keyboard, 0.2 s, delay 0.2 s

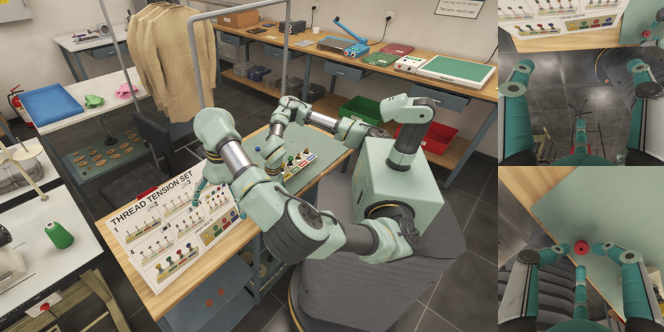R 73 806 721, 0 100 1, 31 -1 95, 40, tips 0 -28 146, 24 14 146, -25 14 146. L -83 540 485, 0 100 0, 33 0 94, 142, tips 0 82 147, 71 -41 147, -71 -41 147. Base. Camera 1664, -2 66 75, 100 3 0

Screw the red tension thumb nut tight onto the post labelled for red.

R> f1
